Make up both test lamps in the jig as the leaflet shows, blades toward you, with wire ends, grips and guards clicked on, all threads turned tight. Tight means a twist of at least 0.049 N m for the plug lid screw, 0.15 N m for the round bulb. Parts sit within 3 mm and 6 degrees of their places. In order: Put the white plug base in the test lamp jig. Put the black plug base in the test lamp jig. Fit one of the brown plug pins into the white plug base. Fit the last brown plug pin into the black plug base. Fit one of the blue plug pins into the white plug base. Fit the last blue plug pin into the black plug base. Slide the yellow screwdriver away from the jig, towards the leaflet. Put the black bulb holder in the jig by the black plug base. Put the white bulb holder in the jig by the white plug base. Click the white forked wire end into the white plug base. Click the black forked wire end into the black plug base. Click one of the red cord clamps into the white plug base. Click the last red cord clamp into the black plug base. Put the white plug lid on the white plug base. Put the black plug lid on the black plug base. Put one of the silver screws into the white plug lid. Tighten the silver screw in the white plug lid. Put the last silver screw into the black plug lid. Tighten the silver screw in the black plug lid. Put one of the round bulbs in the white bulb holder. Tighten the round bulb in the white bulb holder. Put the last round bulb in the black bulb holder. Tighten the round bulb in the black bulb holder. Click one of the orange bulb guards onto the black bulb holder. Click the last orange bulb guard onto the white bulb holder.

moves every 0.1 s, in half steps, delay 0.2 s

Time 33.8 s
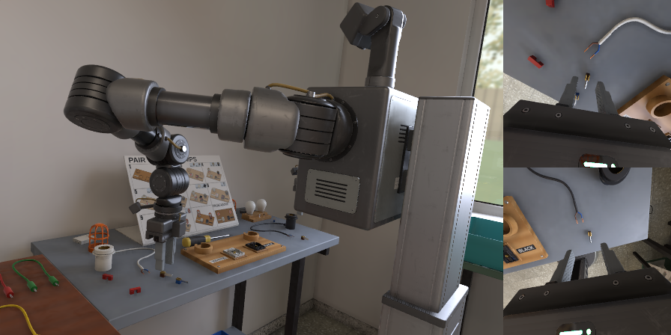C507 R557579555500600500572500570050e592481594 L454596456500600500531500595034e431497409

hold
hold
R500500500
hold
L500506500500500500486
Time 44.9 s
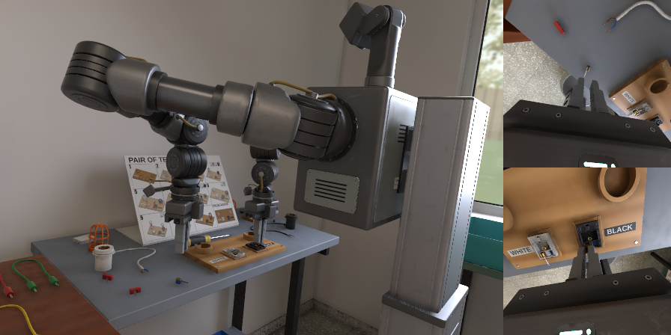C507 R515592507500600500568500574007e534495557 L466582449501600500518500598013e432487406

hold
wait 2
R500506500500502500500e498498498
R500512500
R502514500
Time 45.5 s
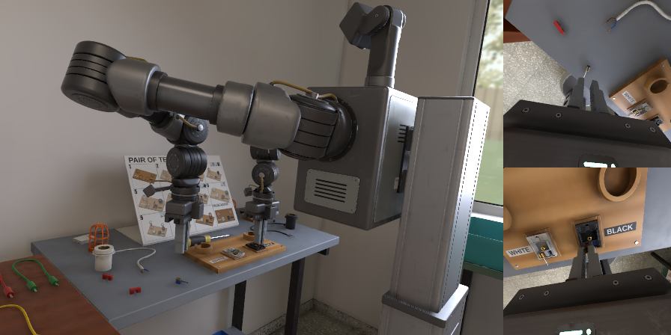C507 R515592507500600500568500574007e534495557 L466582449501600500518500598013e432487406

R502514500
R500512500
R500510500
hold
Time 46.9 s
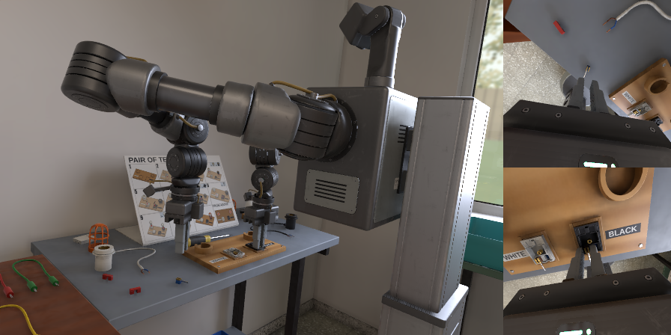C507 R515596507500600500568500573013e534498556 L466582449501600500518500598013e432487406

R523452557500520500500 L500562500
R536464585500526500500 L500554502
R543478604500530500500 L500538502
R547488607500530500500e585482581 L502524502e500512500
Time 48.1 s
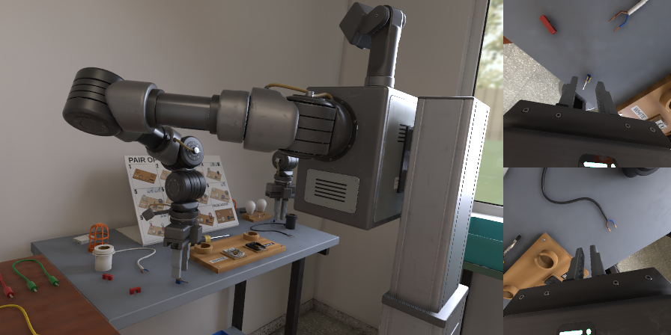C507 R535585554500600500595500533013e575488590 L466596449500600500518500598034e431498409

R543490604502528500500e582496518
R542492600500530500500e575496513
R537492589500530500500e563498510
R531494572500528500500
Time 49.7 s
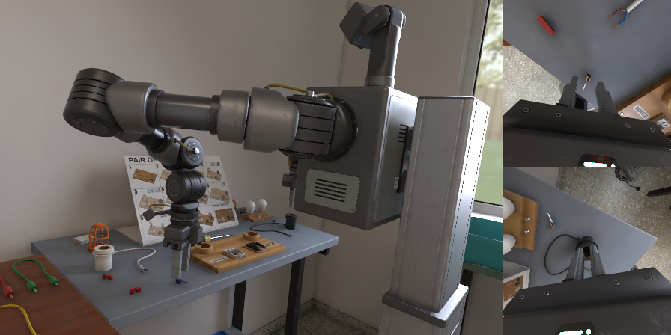C507 R551582592500600500599500489013e606486597 L466597449500600500523500597032e431499409

L500512500
L500508500
hold
hold
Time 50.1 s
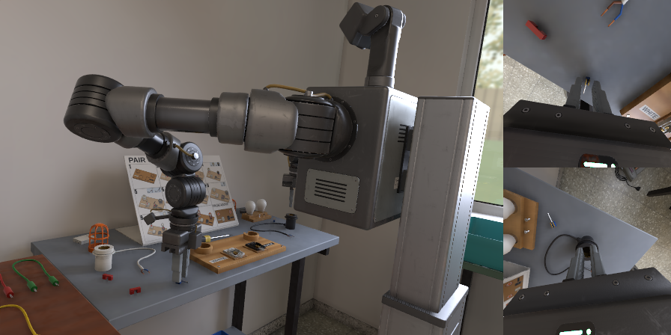C507 R551582592500600500599500489013e606486597 L466600449500600500531500595020e431501410

hold
L500500500500500500480
hold
hold
hold
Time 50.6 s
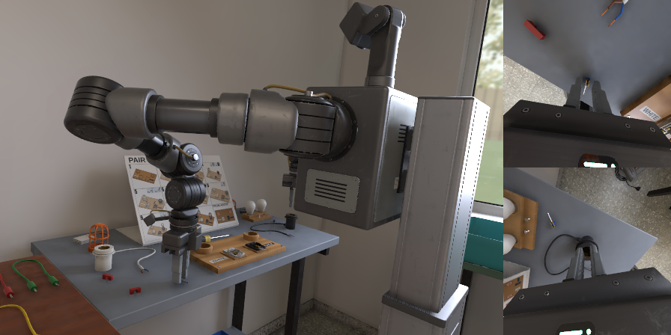C507 R551582592500600500599500489013e606486597 L466600449500600500531500595020e431502410

hold
hold
L502486502500502500500
L507464507500506500500
L521448523500510500500
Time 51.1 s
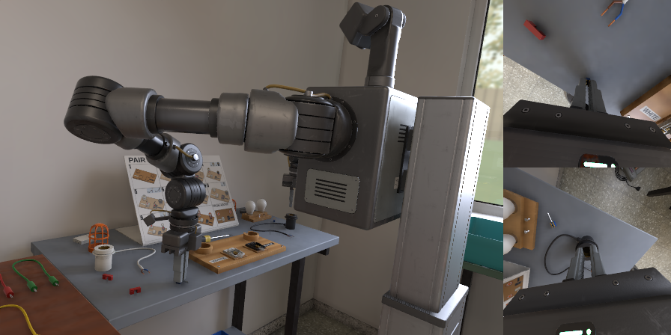C507 R551582592500600500599500489013e606486597 L466600449500600500531500595007e431502410

L540446547500514500500
L558458570500516500500e516462611
L568472583500518500500e524472628
L570484585500518500500e534482629
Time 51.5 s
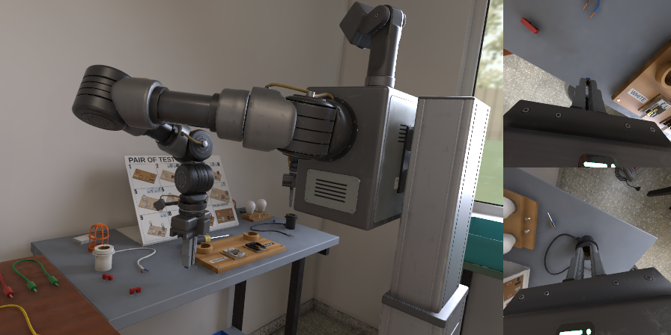C507 R551581592500600500599500489013e606486597 L471591456500600500538500592007e431496416

L572488584500516498500e543490622
L572490584500516498500e548494615
L572492584500518498500e551494605
L567498579500518500500
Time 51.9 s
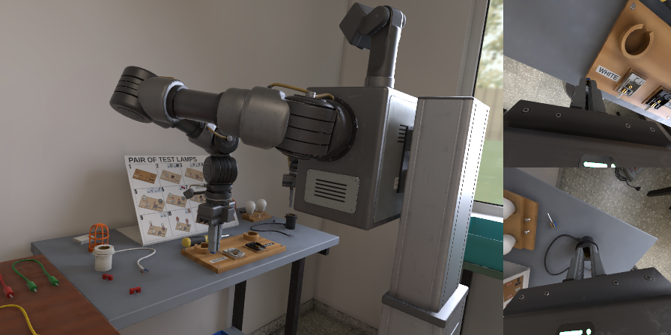C507 R551582593500600500599500489013e606487597 L485587473500600500549500587007e438491442

L558502570502518500500
L548510554502518500500
L532518536502518500500
L518520520500516500500
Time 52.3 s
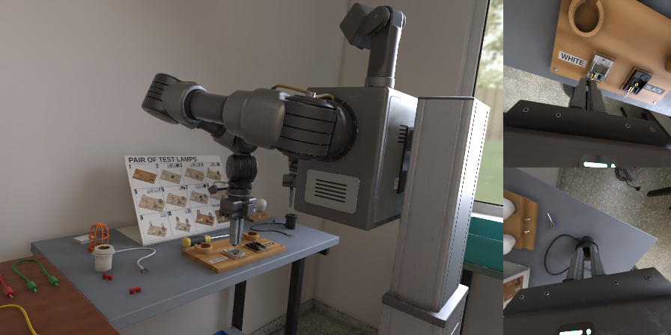C507 R551582593500600500599500489013e606487597 L498587488500600500560500580007e449491462

L507518509500512500500
L502514502
L500510500
L500504500
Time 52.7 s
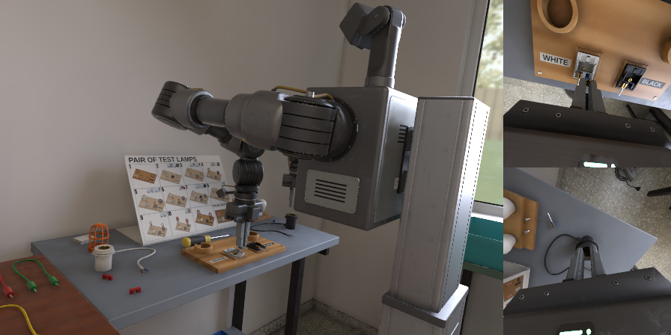C507 R551582592500600500599500489013e606487597 L502591492500600500567500574007e453494468

hold
L500500500500502500500
hold
hold
hold
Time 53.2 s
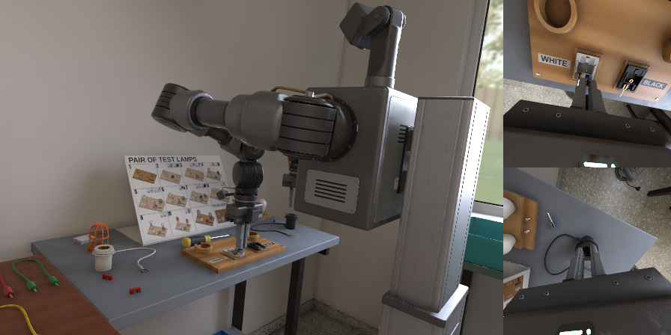C507 R551582592500600500599500489013e606487597 L502592492500600500568500574007e453496468

L500504500
L498510500500502500500
L498514498
L498514498
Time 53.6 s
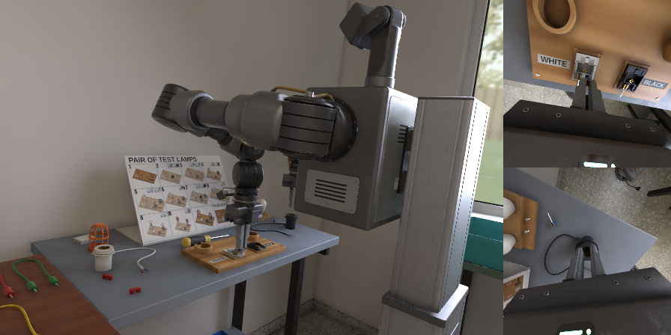C507 R551582592500600500599500489013e606487597 L502592492500600500568500573007e453496468

L500512500
L500508500
L500504500
hold
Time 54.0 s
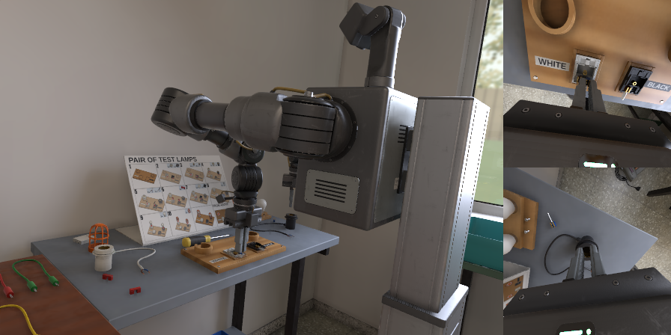C507 R551582592500600500599500489013e606487597 L501595492500600500569500573007e453498468

hold
L500502500500500500510
L500502500500500500506
hold
hold
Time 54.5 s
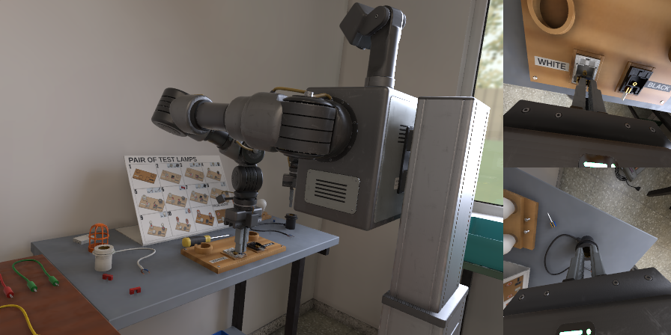C507 R551582592500600500599500489013e606487597 L502595492500600500569500573013e453498468

hold
hold
hold
hold
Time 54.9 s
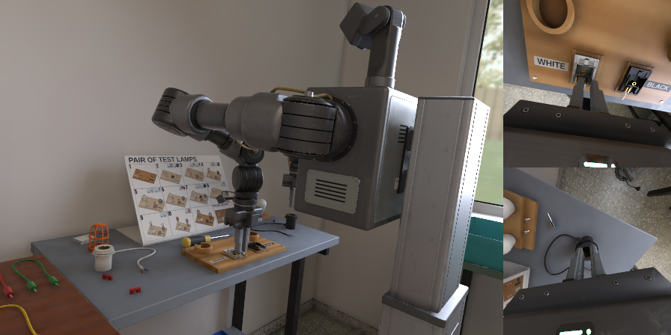C507 R551582592500600500599500489013e606487597 L502595492500600500569500573013e453498468

hold
hold
L498496498
L499490496
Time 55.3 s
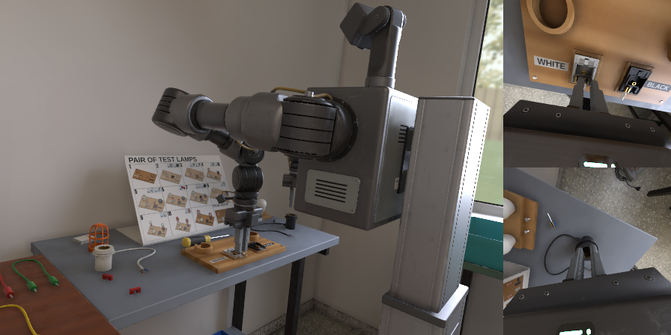C507 R551582592500600500599500489013e606487597 L502595492500600500569500573013e453498468

L495490493
L491496491
L493504491
L497508496
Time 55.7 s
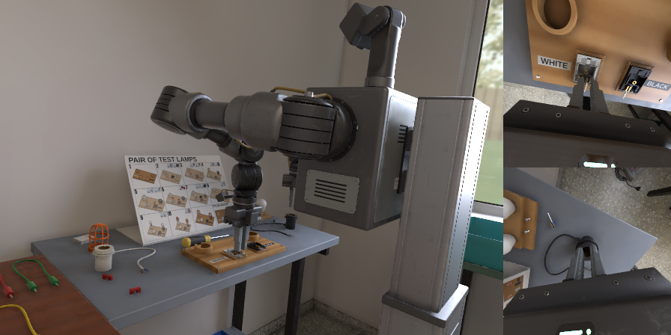C507 R551582593500600500599500489013e606487597 L501594491500600500568500573013e453497468

L500510498
L500508500
R500500500
hold
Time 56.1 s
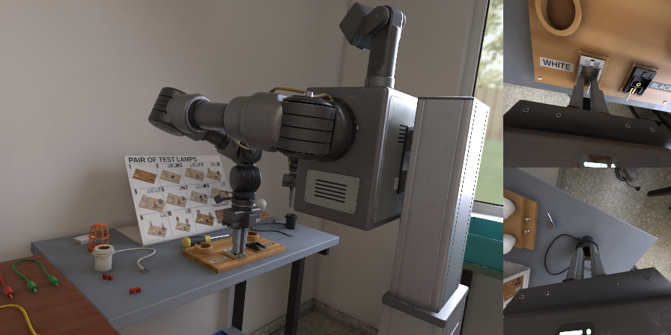C507 R551582592500600500599500489013e606487597 L500595490500600500569500573013e452498467

hold
R482508516500500500521 L489482495
R464516532 L469462486500502498500e478456467
R443524549 L437456470500504498500e458450434
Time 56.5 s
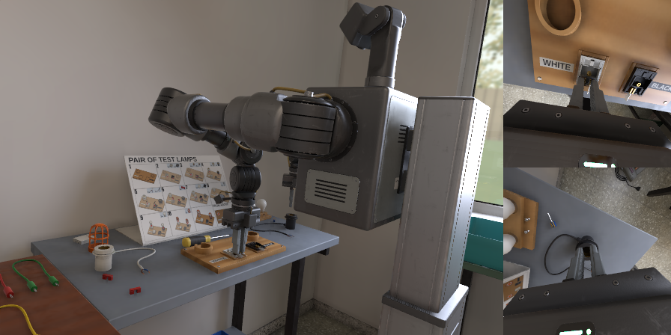C507 R551582593500600500599500489013e606487597 L500595490500600500569500573013e452498467

R437528557 L409468456500504500500
R441534555 L394480448500504500500
R450536544 L392486448500504500500
R470536529 L392490446500504500500
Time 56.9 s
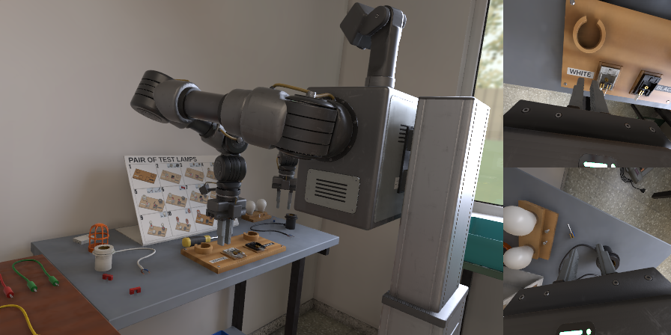C507 R540587603500600500599500489034e596490596 L486587484500600500570500571013e444491455

R484532516 L394490446500504500500
R495524507 L394490446500504502500
R498518502 L394490448500506502500e481486397
R500510500 L392490448e489486408
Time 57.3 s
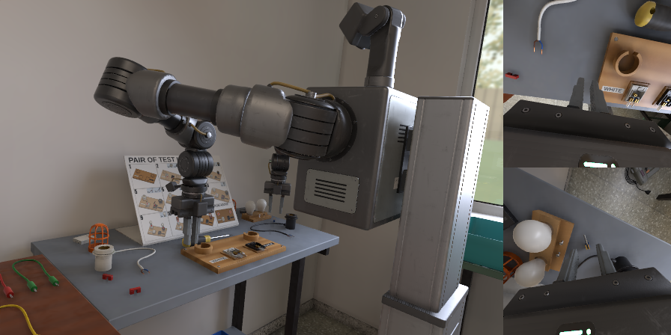C507 R534594608500600500599500489034e587495595 L464585473501600500572499569013e434489431

R500506500 L392490448500504500500e495492415
R500504500 L392490448500504500500e498496421
R500502500 L396492449500506500500e500496432
L407492454
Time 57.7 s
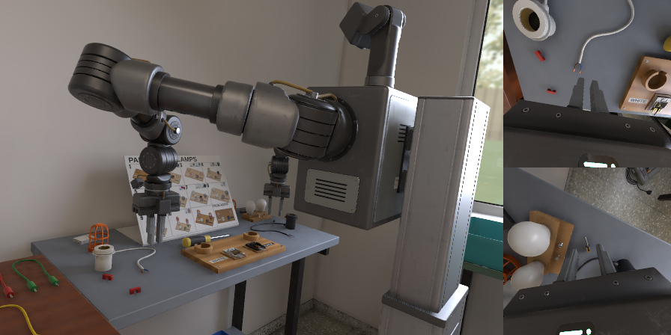C507 R534596608500600500599500489034e586497595 L443583463501600500574499567013e432487411

L426492465500504502500
L447494475500504502500
L466496484
L483498492
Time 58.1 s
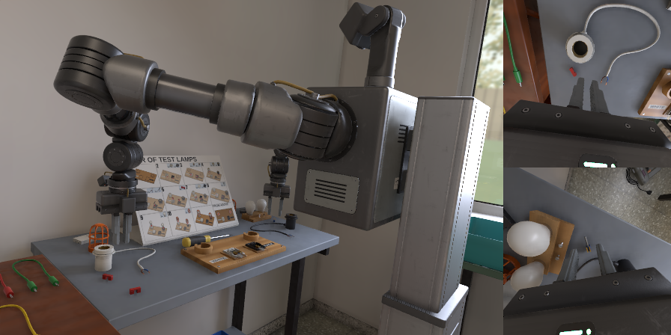C507 R534596608500600500599500489034e586497595 L425582454501600501577499564013e432486400

hold
hold
hold
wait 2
R502510498500494500486
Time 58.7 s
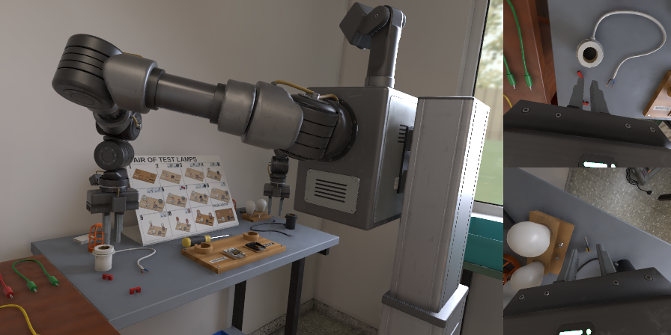C507 R534596608500600500599500489034e586497595 L422582453500600500577499564013e432486398

R502518496500490500500
R502520496
R500514498
R500510500
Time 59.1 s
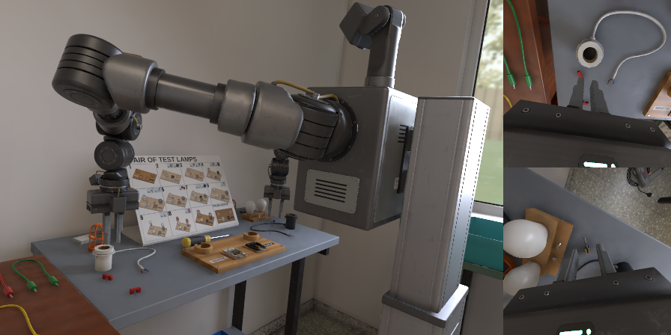C507 R534598608500600500600500493027e586498595 L422582453500600500577500564013e432486398

R500508500 L500500498
hold
hold
hold
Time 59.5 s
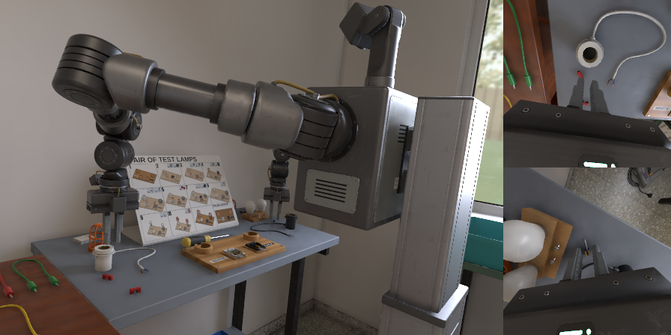C507 R534600608500600500600500494020e585499595 L422582453500600500577500564013e432486398

R500500500500500500480
hold
hold
hold
R500496498500496500500
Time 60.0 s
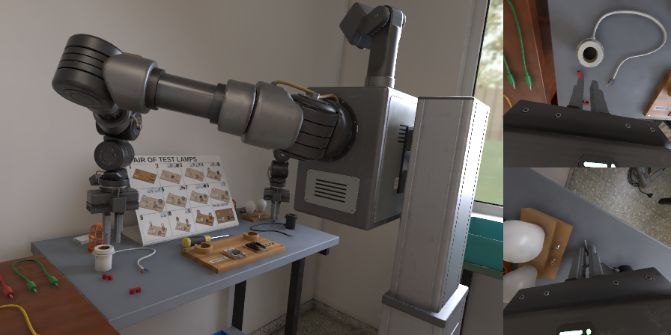C507 R534600608500600500600500494007e585500595 L422582453500600500577500564013e432486398

R499476490500480500500
R497454479500458500500e500454498
R492446453500430500500
R489454424500408500500
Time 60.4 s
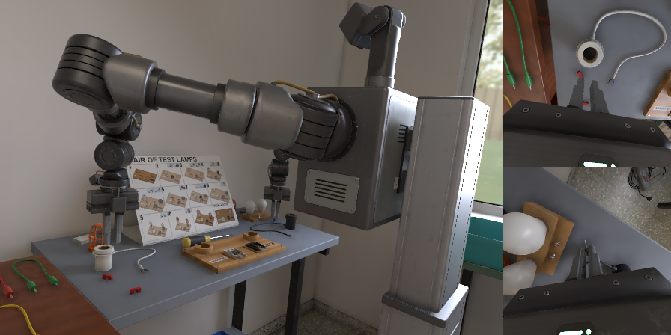C507 R534598607500600500600500503007e586498595 L422582453500600500577500564013e432486398

R486470404500398498500
R483482397500396498500
R481492393500396500500e458474481
R483494393498394500500e454476478
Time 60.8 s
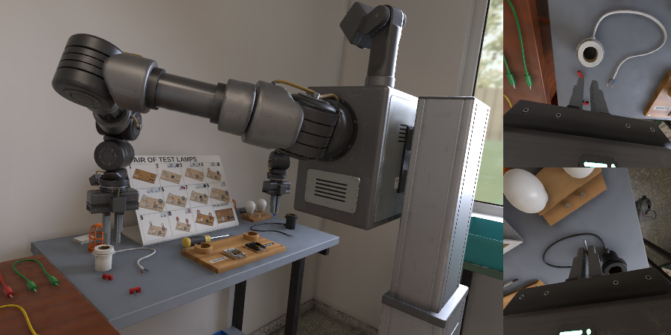C507 R531589591500600501579499561007e584488593 L422582452500600500577500564013e432486398

R483494391498396500500e447478473
R483494391498396500500e445478471
R482494389498394500500
R483494391500394500500
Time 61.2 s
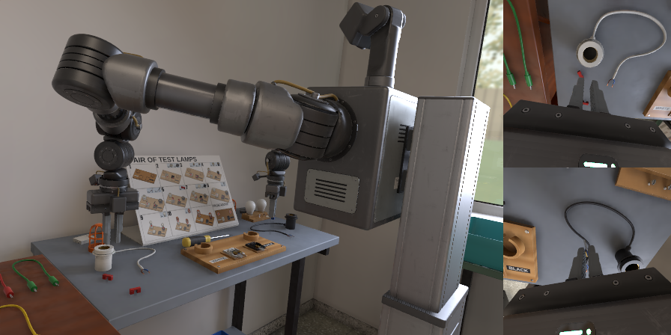C507 R528588570500600501518500598007e575483589 L422582453500600500577500564013e432486398

R481494391500396500500
R483496393500398500500
R483496391498396500500e425484438
R483496393498394500500e426482432
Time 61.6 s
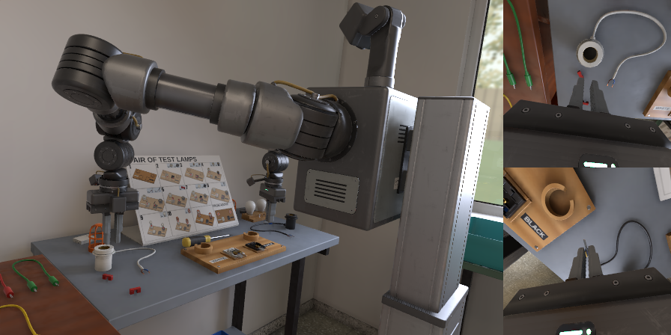C507 R524587548500600501448499585007e562480581 L422582453500600500577500564013e432486398

R483496395500394500500e427488426
R483498397500394500500
R485502407500396500500
R488508420500396500500
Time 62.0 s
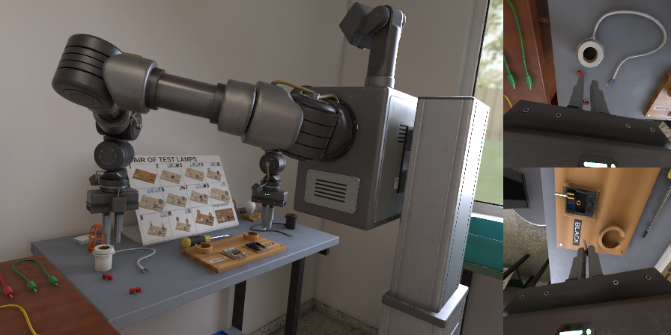C507 R521586527500600501404500528007e547477568 L422582452500600500577500564013e432486398

R490516438500396500500
R493520457498400500500e469506456
R497520475498416500500e480506469
R499516490500436500500e488504482
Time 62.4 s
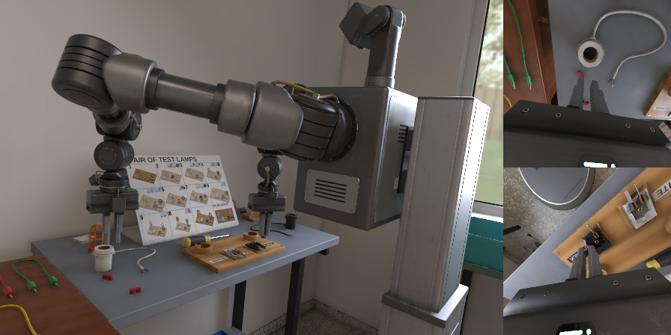C507 R518589512500600501410500457007e536478555 L422582452500600500577500564013e432486398

R500512498500464500500e495508495
R500508500
hold
hold
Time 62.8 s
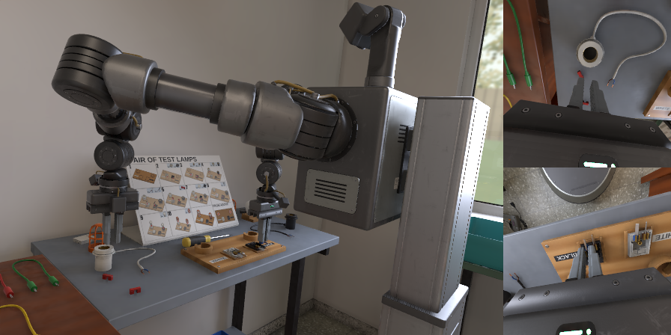C507 R518592509500600500432500426007e533479551 L422582452500600500577500564013e432486398

hold
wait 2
R502508502
R502514500
R502518500500498500500
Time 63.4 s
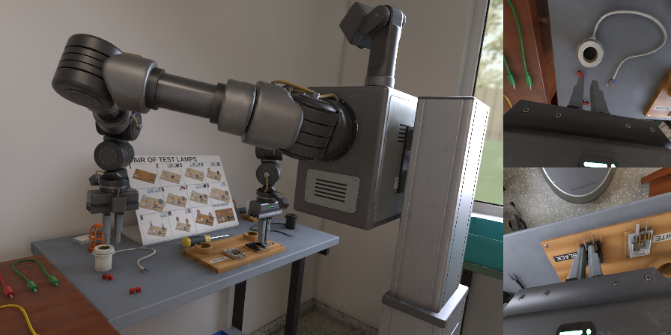C507 R518592509500600500432500427007e533479551 L422582452500600500577500564013e432486398

R502514500
hold
R500502500
hold
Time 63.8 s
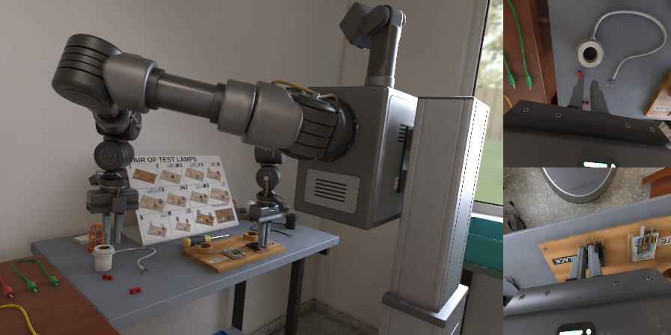C507 R518595510500600500433500426007e533482551 L422582452500600500577500564013e432486398

hold
R500500500500500500510
R500500500500500500506
hold
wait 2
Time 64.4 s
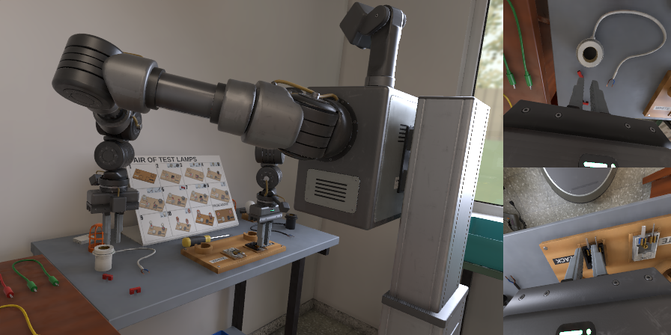C507 R518595510500600500433500426016e533482551 L422582453500600500577500564013e432486398

hold
hold
hold
hold
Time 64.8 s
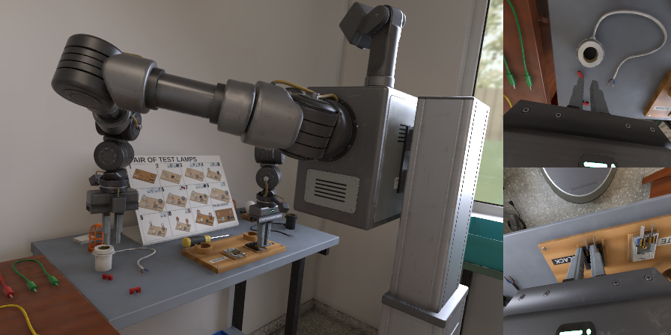C507 R518595509500600500433500426013e533482551 L422582452500600500577499564013e432486398

hold
R500494500
R500490498
R495490493
